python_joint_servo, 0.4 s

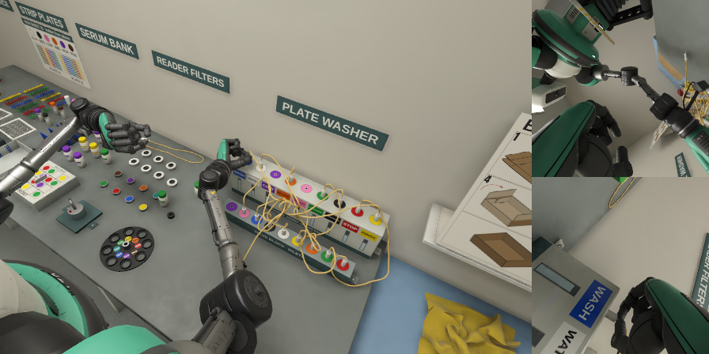R joints 49 -1 -63 58 -40 -37 -4, 682 66 150, 90 -41 -14, 40 91 -6, 0, tips 17 38 107, 19 51 109, 7 45 63, -10 43 56, -22 42 51. L joints 21 37 1 82 132 -98 -168, 465 224 277, 54 -84 10, 84 54 0, 6, tips 17 -32 106, 18 -62 108, 6 -44 74, -10 -40 66, -21 -39 59. Torso joints 354. Base. Camera 77 -306 754, 63 32 -70, 51 -86 7
right.servo_j([0.860, -0.022, -1.093, 1.020, -0.690, -0.651, -0.068])
right.gripper.move(0.000)
right.move_thumb(0.017, 0.038, 0.107)
right.move_index(0.019, 0.051, 0.109)
right.move_middle(0.007, 0.045, 0.063)
right.move_ring(-0.010, 0.043, 0.056)
right.move_little(-0.022, 0.042, 0.051)
left.servo_j([0.373, 0.644, 0.016, 1.438, 2.306, -1.716, -2.940])
left.gripper.move(0.006)
left.move_thumb(0.017, -0.032, 0.106)
left.move_index(0.018, -0.062, 0.108)
left.move_middle(0.006, -0.044, 0.074)
left.move_ring(-0.010, -0.040, 0.066)
left.move_little(-0.021, -0.039, 0.059)
torso.move(0.354)
base.move(0.000, 0.000, 0.000)

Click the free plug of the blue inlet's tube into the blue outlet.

right.servo_j([0.855, -0.026, -1.093, 1.030, -0.695, -0.664, -0.066])
right.gripper.move(0.008)
right.move_thumb(0.018, 0.030, 0.106)
right.move_index(0.018, 0.063, 0.107)
right.move_middle(0.007, 0.044, 0.070)
right.move_ring(-0.010, 0.042, 0.062)
right.move_little(-0.021, 0.040, 0.058)
left.servo_j([0.374, 0.645, 0.016, 1.436, 2.306, -1.717, -2.941])
left.move_thumb(0.018, -0.032, 0.106)
left.move_index(0.018, -0.062, 0.107)
left.move_ring(-0.010, -0.039, 0.066)
